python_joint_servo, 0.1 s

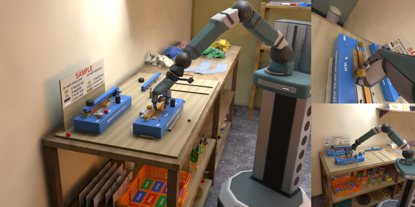R joints 20 45 87 11 -9, 693 -215 96, -2 -9 -100, 98 -22 0, 19, tips 15 23 125, 15 71 126, 6 44 74. Torso joints 642. Base. Camera 1691 869 701, -62 -69 -37, -75 66 1
arm.servo_j([0.342, 0.777, 1.518, 0.195, -0.155])
arm.gripper.move(0.019)
arm.move_thumb(0.015, 0.023, 0.125)
arm.move_index(0.015, 0.071, 0.126)
arm.move_middle(0.006, 0.044, 0.074)
torso.move(0.642)
base.move(0.000, 0.000, 0.000)

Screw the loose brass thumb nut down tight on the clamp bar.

arm.servo_j([0.333, 0.773, 1.532, 0.172, -0.286])
arm.gripper.move(0.017)
arm.move_thumb(0.015, 0.025, 0.125)
arm.move_index(0.015, 0.070, 0.125)
arm.move_middle(0.006, 0.043, 0.074)
